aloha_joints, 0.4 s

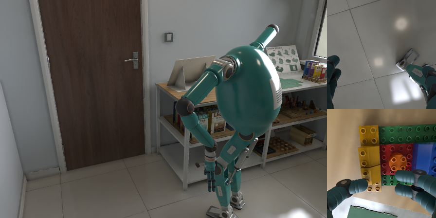R joints 63 129 -97 111 113 -43 -4, 205 -606 847, 0 0 -100, 98 -18 0, 38, tips 0 -28 129, 12 27 131, -12 27 131. L joints 25 70 -111 106 -21 -38 -107, -8 395 521, 0 -1 -100, 67 -75 1, 126, tips 0 75 145, 12 -74 147, -12 -74 147. Torso joints 449. Base. Camera -546 1545 1480, 56 -74 -38, -80 -60 0
[0.436, 1.230, -1.944, 1.855, -0.371, -0.666, -1.864, 1.00, 0.000, 0.075, 0.145, 0.012, -0.074, 0.147, -0.012, -0.074, 0.147, 1.105, 2.244, -1.696, 1.930, 1.968, -0.742, -0.074, 0.30, 0.000, -0.028, 0.129, 0.012, 0.027, 0.131, -0.012, 0.027, 0.131, 0.449, 0.000, 0.000, 0.000]

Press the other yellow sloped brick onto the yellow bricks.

[0.437, 1.230, -1.945, 1.857, -0.368, -0.668, -1.865, 1.00, 0.000, 0.075, 0.145, 0.012, -0.074, 0.147, -0.012, -0.074, 0.147, 1.093, 2.198, -1.710, 1.904, 1.961, -0.717, -0.064, 0.30, 0.000, -0.028, 0.129, 0.012, 0.027, 0.130, -0.012, 0.027, 0.131, 0.449, 0.000, 0.000, 0.000]
